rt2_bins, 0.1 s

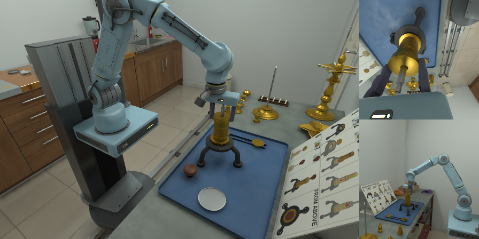R 559 63 199, 0 1 -100, -99 -10 0, 59. Base. Camera 786 -509 552, -46 71 -52, 85 53 -3

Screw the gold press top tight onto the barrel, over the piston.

0 130 132 128 127 128 89 81 128 128 128
